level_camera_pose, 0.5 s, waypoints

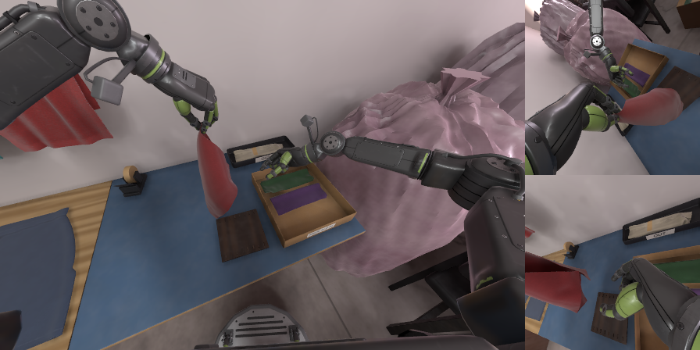R 12 412 410, -77 47 -43, -28 36 89, 34, tips 15 13 125, 15 80 126, 6 44 74, -10 40 66, -22 39 59. L -148 221 374, -19 92 34, -98 -14 -15, 0, tips 15 -43 124, 24 -52 126, 6 -51 125, -10 -43 56, -22 -42 51. Base. Head -3 46. Camera 1424, 0 72 69, 100 0 0
R503603353423547457472536589034t500500500i500500500m500500500r500500500l500500500 L463555343481592534402486485000t500500500i500500500m500500500r500500500l500500500 B500500500 E500500

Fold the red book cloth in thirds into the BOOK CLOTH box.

R504606352418534454454509589034m500500501l501500499 Lt502485494i497508496m499507496l501501501
